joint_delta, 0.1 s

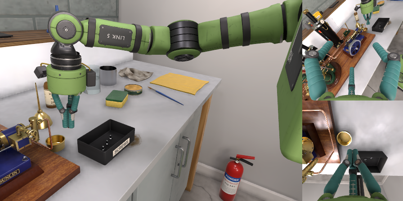R joints 70 -3 -67 56 -121 95 22, 549 43 70, 3 3 -100, 52 -85 -1, 2. L joints -34 48 58 119 115 -70 137, 381 376 241, 69 -63 -37, -65 -76 7, 102. Torso joints 775. Camera 168 353 351, 41 -82 -41, -87 -48 8

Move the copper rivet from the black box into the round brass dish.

R518431494362489436447498
